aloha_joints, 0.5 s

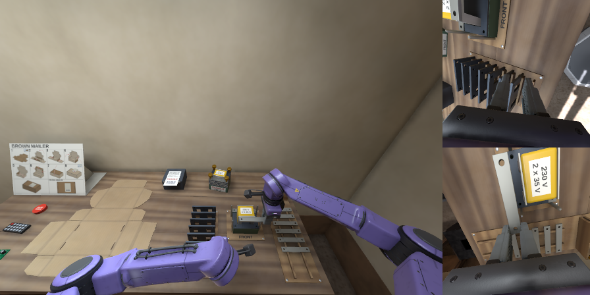R joints 58 61 116 113 37 116 -70, 459 -255 977, -1 0 -100, 98 -17 -1, 19. L joints 57 16 97 120 -9 127 -51, 370 -47 962, 40 -7 -91, -90 15 -41, 26. Torso joints 830. Base. Camera 138 -14 1565, 82 -13 -56, -16 -99 0
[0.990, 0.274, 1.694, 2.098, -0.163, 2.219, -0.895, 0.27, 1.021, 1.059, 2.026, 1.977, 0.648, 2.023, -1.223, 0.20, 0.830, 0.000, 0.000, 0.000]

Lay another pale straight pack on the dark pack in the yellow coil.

[0.985, 0.429, 1.916, 1.921, 0.261, 2.273, -1.227, 0.27, 1.048, 0.984, 2.006, 1.926, 0.622, 2.035, -1.210, 0.00, 0.830, 0.000, 0.000, 0.000]
